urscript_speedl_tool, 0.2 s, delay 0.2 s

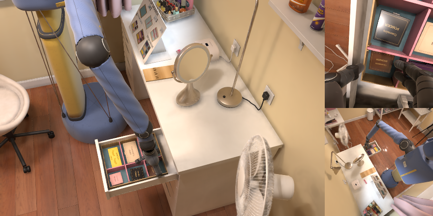R -14 1499 813, 14 99 4, -44 3 90, 76, tips 0 -49 176, 15 48 178, -15 51 178. Base. Camera 1558, 1 77 63, 100 -2 0

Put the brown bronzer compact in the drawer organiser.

speedl(in_tool([0.121, 0.032, -0.156, 0.42, 0.16, -0.02]), a=5)
rq_move(108)
set_thumb([0.000, 0.000, 0.000])
set_index([0.000, 0.000, 0.000])
set_middle([0.000, -0.040, 0.002])
set_base([0.000, 0.000, 0.00])
